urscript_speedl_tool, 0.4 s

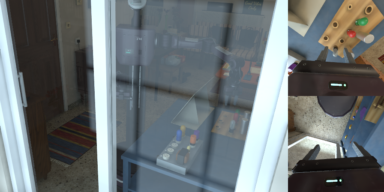R -122 834 1689, 0 100 0, 100 0 -9, 110. L 607 766 1661, -1 100 0, 99 1 11, 51. Base. Camera 961, 1 40 91, 100 -3 0

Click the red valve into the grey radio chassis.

speedl(in_tool([0.000, 0.000, 0.000, 0.00, 0.00, 0.00]), a=5) # right
rq_move(0) # right
speedl(in_tool([0.081, 0.149, 0.047, -0.02, 0.00, 0.05]), a=5) # left
rq_move(137) # left
set_base([0.000, 0.000, 0.000])
